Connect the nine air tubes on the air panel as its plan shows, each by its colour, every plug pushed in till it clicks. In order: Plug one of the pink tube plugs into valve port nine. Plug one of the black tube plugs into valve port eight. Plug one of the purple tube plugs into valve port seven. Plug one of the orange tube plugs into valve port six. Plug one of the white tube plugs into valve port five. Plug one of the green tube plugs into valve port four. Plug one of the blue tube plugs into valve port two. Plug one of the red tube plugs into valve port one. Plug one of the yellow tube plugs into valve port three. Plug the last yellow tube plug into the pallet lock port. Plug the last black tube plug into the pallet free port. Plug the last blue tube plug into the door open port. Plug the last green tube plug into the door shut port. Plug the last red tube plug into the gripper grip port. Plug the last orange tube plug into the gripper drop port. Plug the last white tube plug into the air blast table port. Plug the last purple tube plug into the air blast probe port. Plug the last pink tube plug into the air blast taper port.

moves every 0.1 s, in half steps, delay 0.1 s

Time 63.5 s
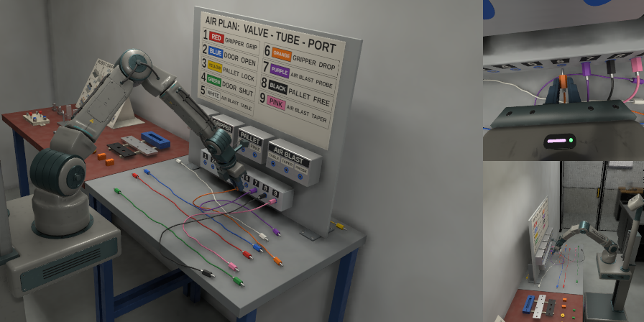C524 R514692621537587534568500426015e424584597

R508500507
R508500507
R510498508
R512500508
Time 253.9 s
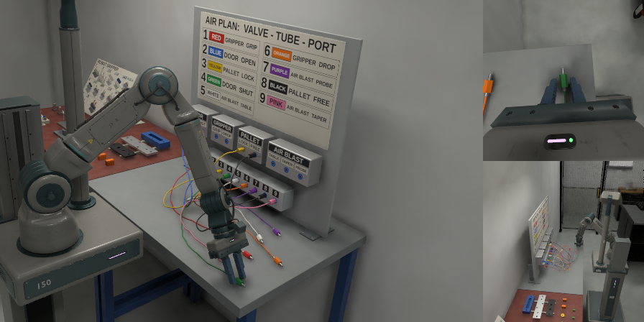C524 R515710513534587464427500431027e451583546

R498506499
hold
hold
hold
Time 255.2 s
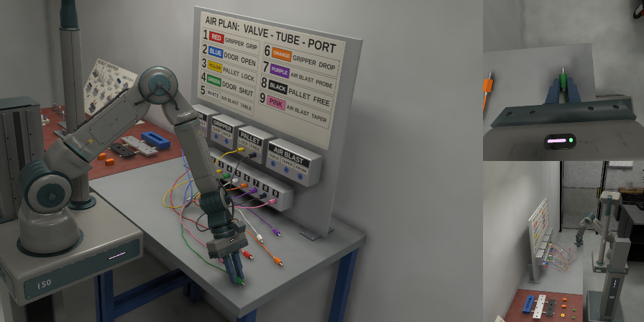C524 R515709513535586464427500431015e451583547

R485416514500498500500e453430439
R483400519500492500500
R479394522500486500500
R481392525499482502500
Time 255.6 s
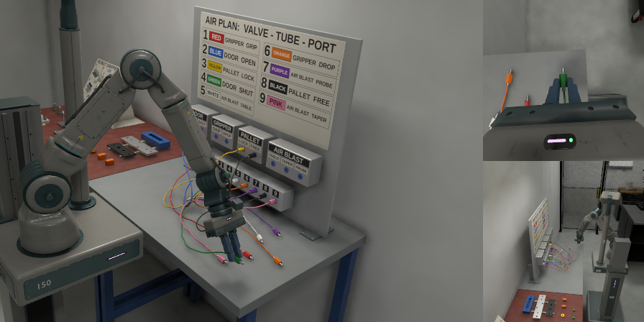C524 R512692517536586465430500429015e442570537

R479392529499476502500
R476398538500472500500
R472404550500470500500
R467414565500470500500
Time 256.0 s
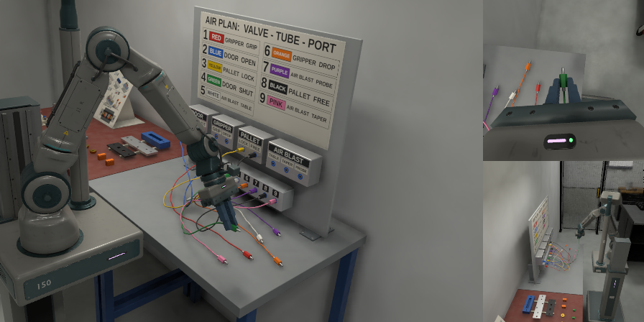C524 R507670524542586472443500418015e425557526

R464426579499470502500
R458444589500470500500
R458460597500470500500
R456478603500470500500
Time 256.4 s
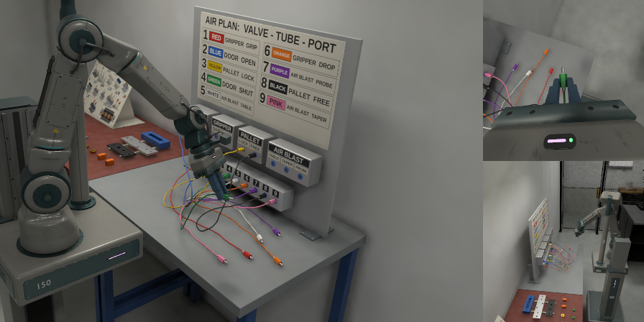C524 R500656540547586481462500407015e410551521

R456490608500470500500
R455498609500470500500
R456500608500468500500
R456500608499468502500
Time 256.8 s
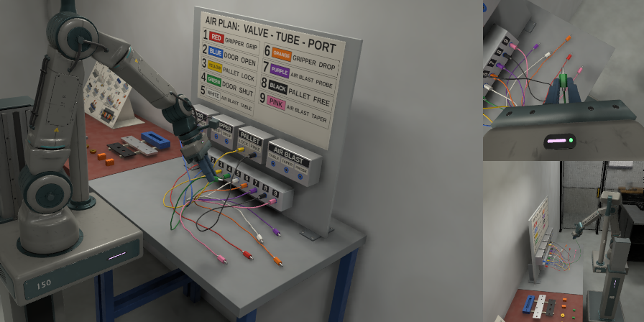C524 R491654562550586491482500402015e406551523

R455500609501468503500
R455500609502470501500
R455500609500470500500
R454500609500470500500
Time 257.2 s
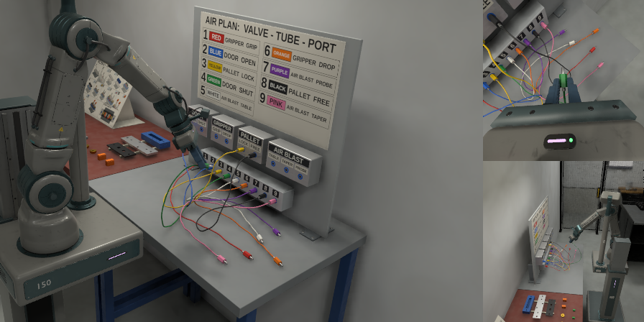C524 R482654584550587502504500400015e406551527

R454500609500468500500
R454500609502468501500
R454500609502468501500
R454500609500470500500
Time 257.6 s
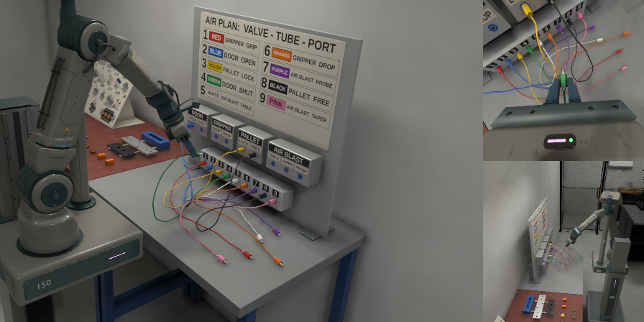C524 R473654606548587512525500403015e409553533

R454500609500470500500
R453498611500468500500
R454500609502468501500
R455500609503470499500
